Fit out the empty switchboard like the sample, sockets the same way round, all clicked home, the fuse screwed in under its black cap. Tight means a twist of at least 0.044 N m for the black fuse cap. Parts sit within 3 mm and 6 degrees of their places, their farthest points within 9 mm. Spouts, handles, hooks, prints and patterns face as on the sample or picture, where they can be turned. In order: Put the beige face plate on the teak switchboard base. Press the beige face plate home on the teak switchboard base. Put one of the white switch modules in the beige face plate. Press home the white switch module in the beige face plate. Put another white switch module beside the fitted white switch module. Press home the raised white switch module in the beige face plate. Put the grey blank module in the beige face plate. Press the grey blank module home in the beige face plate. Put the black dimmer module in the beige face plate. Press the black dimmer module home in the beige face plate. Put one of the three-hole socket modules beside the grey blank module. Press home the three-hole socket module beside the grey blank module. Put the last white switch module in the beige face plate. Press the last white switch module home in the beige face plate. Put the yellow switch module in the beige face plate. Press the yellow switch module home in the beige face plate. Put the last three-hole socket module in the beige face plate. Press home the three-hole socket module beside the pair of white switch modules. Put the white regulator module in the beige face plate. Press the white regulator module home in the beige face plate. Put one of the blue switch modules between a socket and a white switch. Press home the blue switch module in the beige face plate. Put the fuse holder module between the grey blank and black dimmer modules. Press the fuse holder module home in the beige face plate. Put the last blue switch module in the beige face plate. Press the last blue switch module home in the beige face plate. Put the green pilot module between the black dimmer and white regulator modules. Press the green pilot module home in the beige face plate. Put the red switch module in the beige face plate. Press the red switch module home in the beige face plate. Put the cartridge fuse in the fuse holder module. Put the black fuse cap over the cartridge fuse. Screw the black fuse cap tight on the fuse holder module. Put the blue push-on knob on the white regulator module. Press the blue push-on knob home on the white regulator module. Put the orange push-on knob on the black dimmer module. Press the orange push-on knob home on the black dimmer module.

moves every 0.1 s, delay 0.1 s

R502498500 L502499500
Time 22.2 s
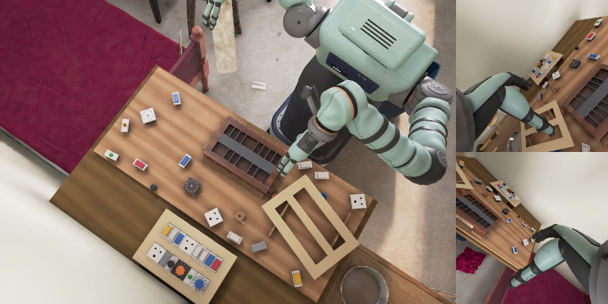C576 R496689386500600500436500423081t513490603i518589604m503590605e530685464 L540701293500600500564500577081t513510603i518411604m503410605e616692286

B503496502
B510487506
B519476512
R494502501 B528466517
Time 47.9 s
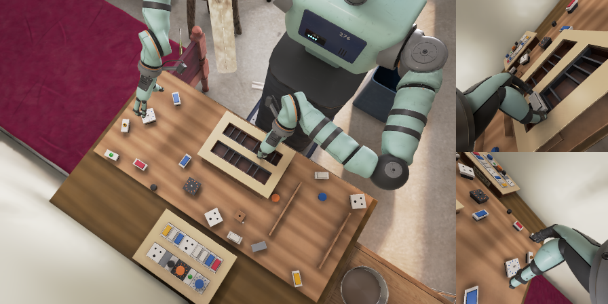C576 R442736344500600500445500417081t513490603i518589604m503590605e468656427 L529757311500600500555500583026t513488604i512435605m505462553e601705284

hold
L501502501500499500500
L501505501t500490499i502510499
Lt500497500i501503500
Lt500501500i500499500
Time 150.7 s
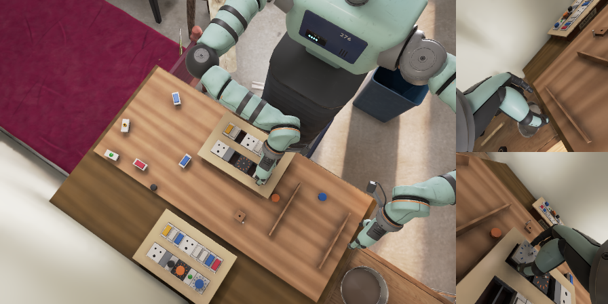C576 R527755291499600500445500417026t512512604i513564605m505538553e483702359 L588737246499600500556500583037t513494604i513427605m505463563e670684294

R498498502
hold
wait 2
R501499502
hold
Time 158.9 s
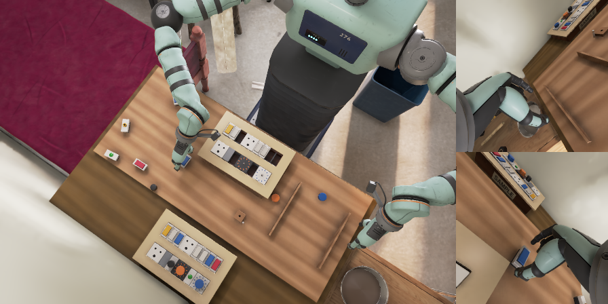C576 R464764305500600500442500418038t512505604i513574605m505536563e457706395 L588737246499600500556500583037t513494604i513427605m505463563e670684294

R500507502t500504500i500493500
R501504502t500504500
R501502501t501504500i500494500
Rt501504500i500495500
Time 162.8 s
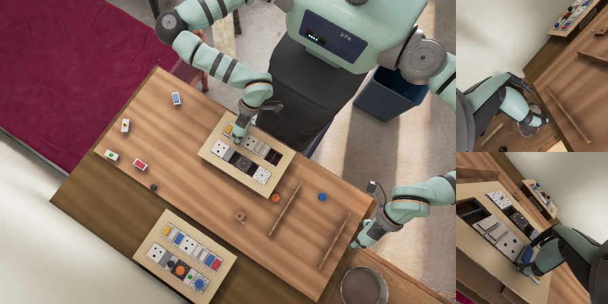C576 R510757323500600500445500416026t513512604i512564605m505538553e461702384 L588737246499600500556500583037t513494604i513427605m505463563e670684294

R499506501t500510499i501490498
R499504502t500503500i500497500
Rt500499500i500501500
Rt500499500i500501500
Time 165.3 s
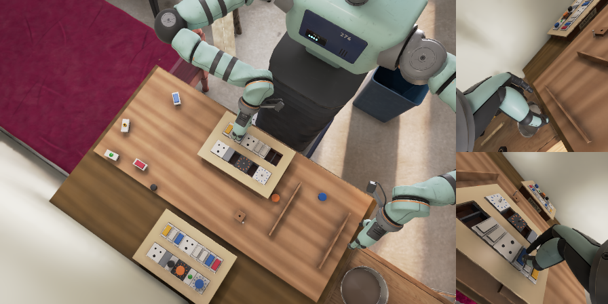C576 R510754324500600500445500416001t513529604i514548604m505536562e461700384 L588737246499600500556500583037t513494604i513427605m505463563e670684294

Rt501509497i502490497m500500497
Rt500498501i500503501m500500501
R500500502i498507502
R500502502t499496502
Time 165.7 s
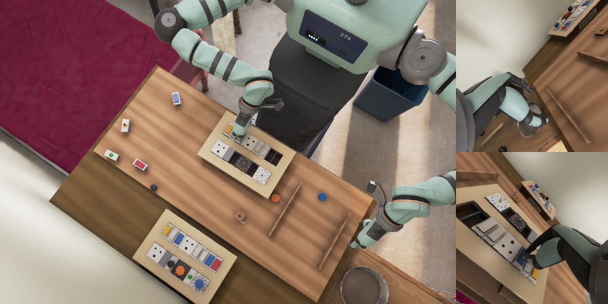C576 R510755324500600500445499416000t513532603i514545604m505537561e461700384 L588737246499600500556500583037t513494604i513427605m505463563e670684294

R501504502i499503501
R500506502
R500508502
R499509502
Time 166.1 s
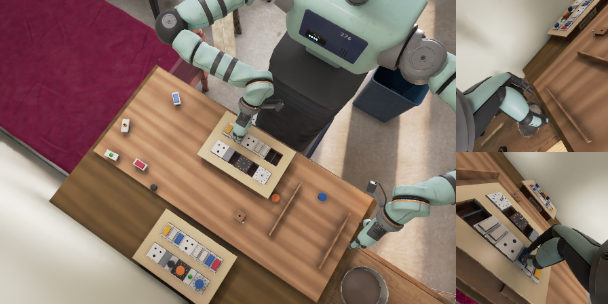C576 R511756324500600499445499416002t513529605i513549605m505537562e461701384 L588737246499600500556501583037t513494604i513427605m505463563e670684294

R499509501t500499500i500501500
R499512501
R499513501
Ri500501500
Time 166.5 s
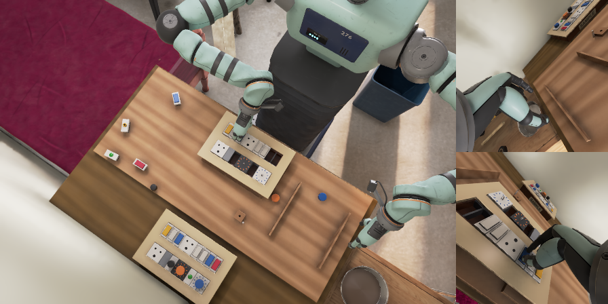C576 R511757324500600499445499416001t512529604i513550605m505537562e461702385 L588736246499600500556501583037t513494604i513427605m505463563e669684294

hold
Rt500498501
R498510501
R497500501t500493501i499506501
R495490501500500500500t500483501i499516501
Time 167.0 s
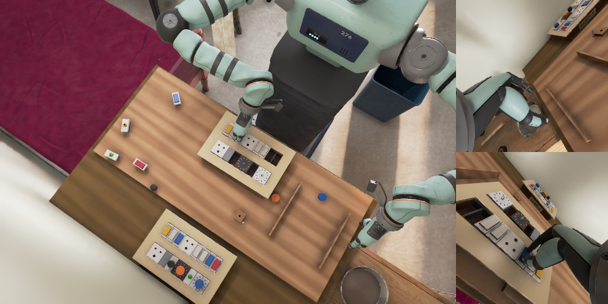C576 R511757324500600499445499416002t513529604i513550605m505537562e461702385 L588737246499600500556501583037t513494604i513427605m505463563e669684294

R487487503499499501500t500477500i500522500
R478490506499497501500t500482500i500517500
R466495508499496500500
R456497508500496500500i500504500
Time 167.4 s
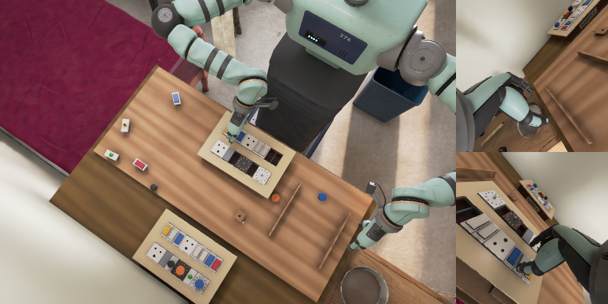C576 R505754324500600499447499415032t513509605i513570606m505537562e458699390 L588737245499600500556500583037t513494604i513427605m505463563e670684294

R450498507500495500500
R448499506500493500500e490488544
R447500507500492500500
R447499507500491500500
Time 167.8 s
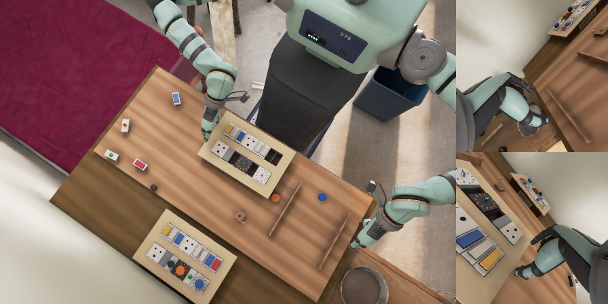C576 R484754327500600499454499411038t512505605i513574606m505537562e453696410 L588737246499600500556501583037t513494604i513427605m505463563e670684294

R448498508500489500500
R448498508500488501500
R448499507500489501500
R448499507500489500500
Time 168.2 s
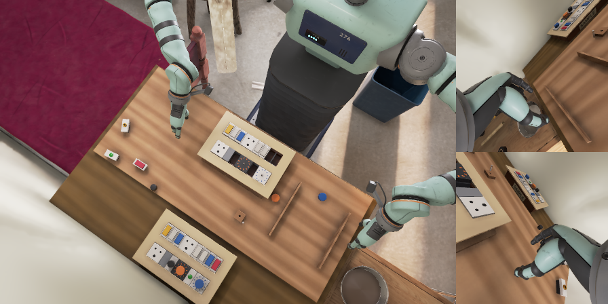C576 R460754330500600500469500405038t512505605i513574606m505537562e452692423 L588736246499600500556501583037t513494604i513427605m505463563e670684294

R448499507500490500500
R448499507500491501500
R449500507500492501500
R450502507500493501500
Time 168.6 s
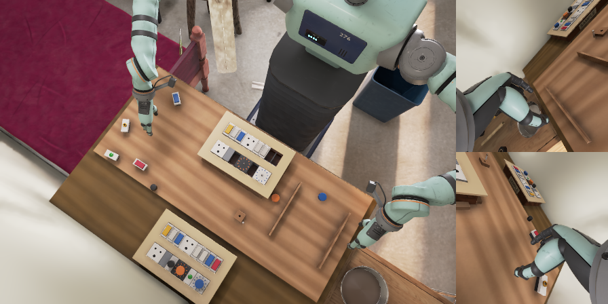C576 R437754333501600500483500401038t512505605i513574606m505537562e452692426 L588737246500600500556501583037t513494604i513427605m505463563e670684294

R455505507500495501500
R463510506500496501500
R474513504500497501500
R485514503500498501500
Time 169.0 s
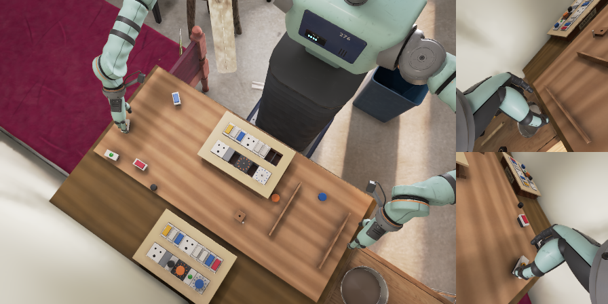C576 R417757336501600500491500400038t512505605i513574606m505537562e452699421 L588736246500600500556501583037t513494604i513427605m505463563e670684294

R494510502
R499505501
R501501500
hold
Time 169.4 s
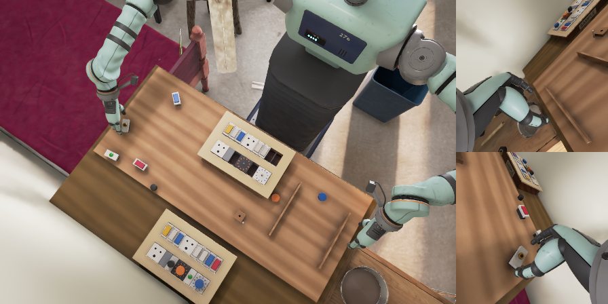C576 R412762336500600500493500400038t512505605i513574606m505537562e452703418 L588736246500600500556500583037t513494604i513427605m505463563e670684294

hold
hold
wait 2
R502498501
hold
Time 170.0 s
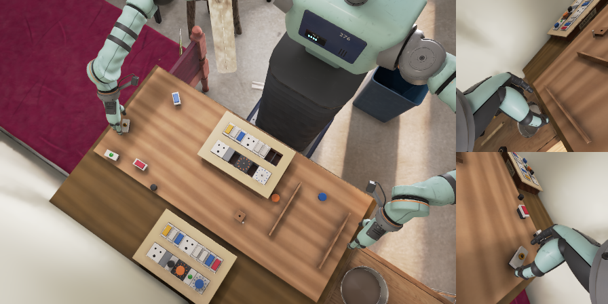C576 R412762336500600500493500400038t512505605i513574606m505537562e452703418 L588737246500600500556500583037t513494604i513427605m505463563e670684294

hold
hold
R501503501
R501507501
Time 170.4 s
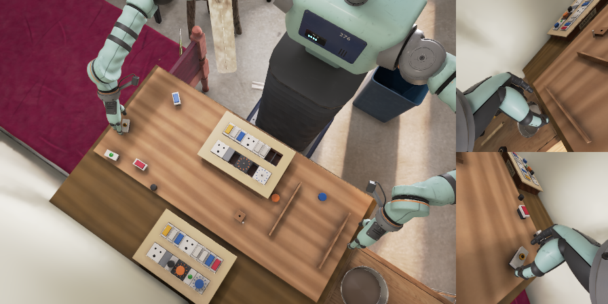C576 R413762336500600500493500400038t512505605i513574606m505537562e452703418 L588737246500600500556500583037t513494604i513427605m505463563e670684294

R501509501
R501509501t500501500i500499500
R501506500t500503500i500497500
R501503500i500496500
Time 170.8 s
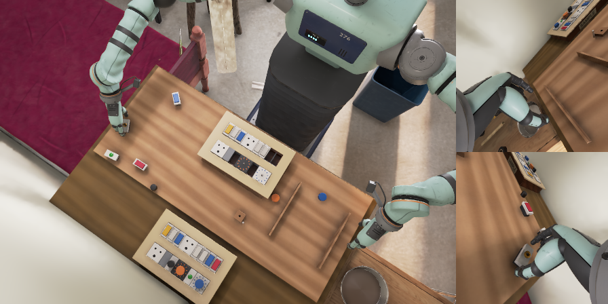C576 R413766336500600500493500400037t513505605i513574606m505537562e453705418 L588737246500600500556500583037t513494604i513427605m505463563e670684294

R501502501t500503500
Rt500503500i500496500
R501499501i500496500
Rt500503500i500496500
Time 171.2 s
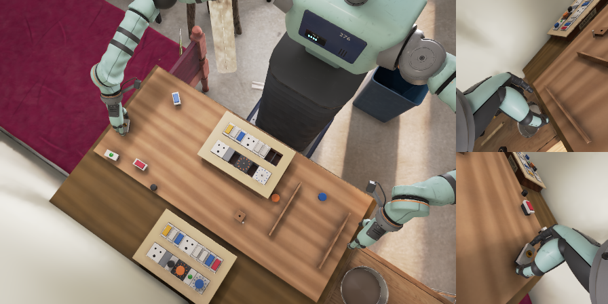C576 R413768336500600500493500400031t513509605i513569606m505537562e453706417 L588737246500600500556500583037t513494604i513427605m505463563e670684294

Rt500503500i500495500
Rt500503500i500495500
Rt500501500i500498500
R501497501t500506499i500495499m500500499
R501492501t501511498i501490498m500500497
R502485500t501513498i502488498
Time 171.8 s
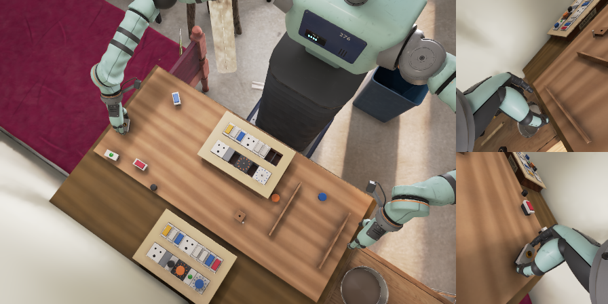C576 R413768336500600500493500400028t513511605i513565606m505537562e453706417 L588737246500600500556500583037t513494604i513427605m505463563e670684294

R506474499i501488498m500500497e499483503
R513465497500501500500t500513499i501487498m500500497
R523468494500503500500
R533477491500504500500m500500497
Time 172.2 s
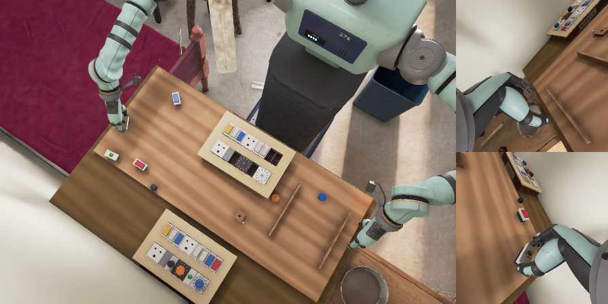C576 R415758335500600500492500400026t513512604i513564605m505537558e452699420 L588736246500600500556500583037t513494604i513427605m505463563e670684294

R542487487500504500500
R548495485500505500500
R551498484500507499500m500500498
R551498484500509499500
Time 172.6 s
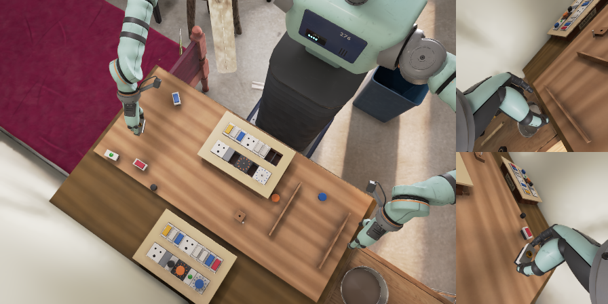C576 R433752329499600500485500401026t512512605i513564605m506537555e452692422 L588737246500600500556500583037t513494604i513427605m505463563e670684294

R551498484500510499500
R551498484500511499500t501513498m500501499
R551499484500511499500
R551499484500511500500
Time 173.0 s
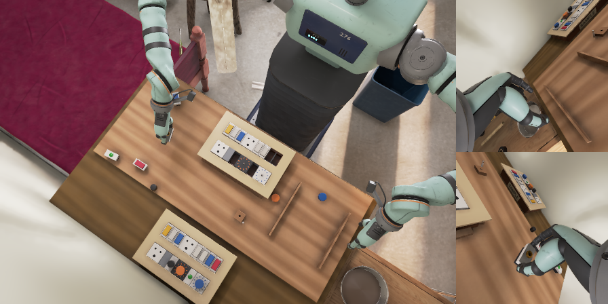C576 R455752322500600500471500404026t512512605i513564605m506537554e452691416 L588737246500600500556500583037t513494604i513427605m505463563e670684294

R550498484499511500500
R550498485499511499500e508503461
R551498485500509499500e511501458
R551498485500507500500
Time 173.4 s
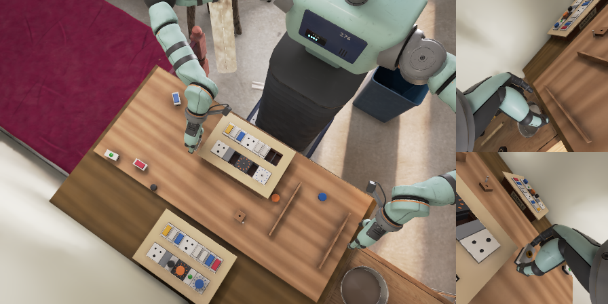C576 R477752314500600500456500410026t513512605i513564605m506538553e454693401 L588737246500600500556500583037t513494604i513427605m505463563e670684294

R548499486500506500500
R543499487500506499500
R534500490500504499500
R524502494500502500500
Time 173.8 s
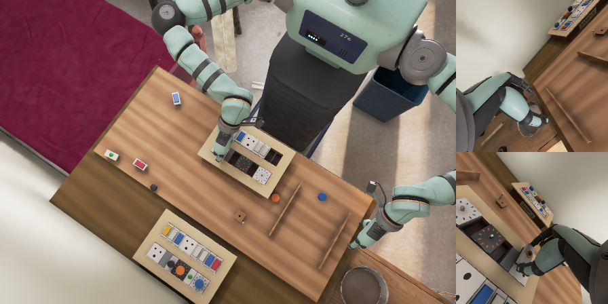C576 R498752307500600500447500415026t513512605i513564605m506538553e462694383 L588737246500600500556500583037t513494604i513427605m505463563e670684294

R513502497
R505502500500501500500
R501501501
hold
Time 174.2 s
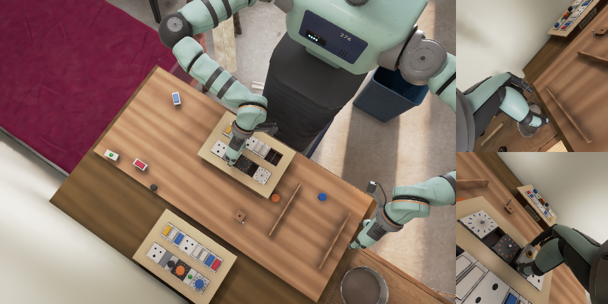C576 R505753305500600500445500416026t513512605i513564605m506538553e466695377 L588737246499600500556500583037t513494604i513427605m505463563e670684294

hold
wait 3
R499499502
hold
R499498502
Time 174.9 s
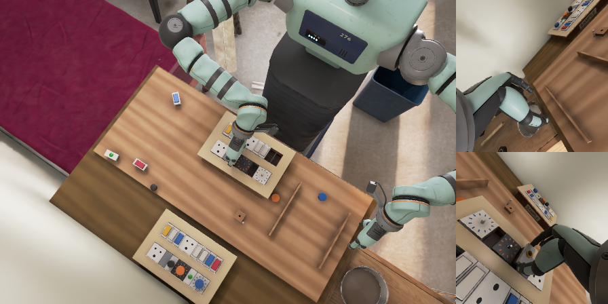C576 R505754305500600500445500416026t513512605i513564605m506538553e466695377 L588737246499600500556500583037t513494604i513427605m505463563e670684294

hold
hold
R500502502
R500505502500501500500
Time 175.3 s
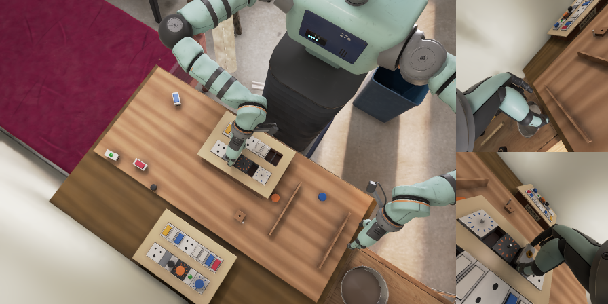C576 R505754305500600500445500416026t513512605i513564605m506538553e466695377 L588737246499600500556500583037t513494604i513427605m505463563e670684294

R500506501
R500505501
R500504502
R500502502
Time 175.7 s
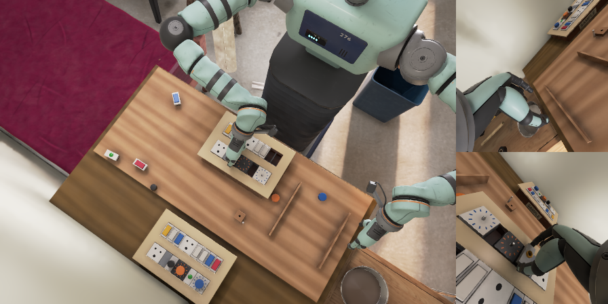C576 R505757305500600501444500417026t513512605i513564605m506538553e466697376 L588737246499600500556500583037t513494604i513427605m505463563e670684294

R500501501
hold
hold
hold
R499501502
